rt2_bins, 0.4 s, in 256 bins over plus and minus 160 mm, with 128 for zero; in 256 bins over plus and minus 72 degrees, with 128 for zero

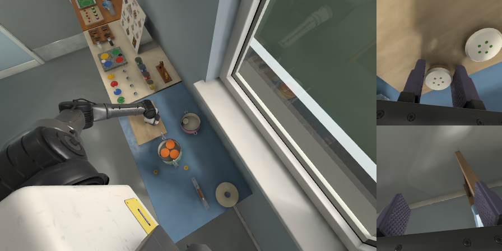R -289 -111 116, 0 0 -100, 42 91 0, 94. L 304 474 41, 0 0 -100, 87 49 0, 39. Base. Head 46 69. Camera 199 40 952, 25 26 -93, 72 -69 0

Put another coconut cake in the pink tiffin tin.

0 128 128 128 128 128 128 0 136 118 152 128 127 128 149 128 128 128 128 128
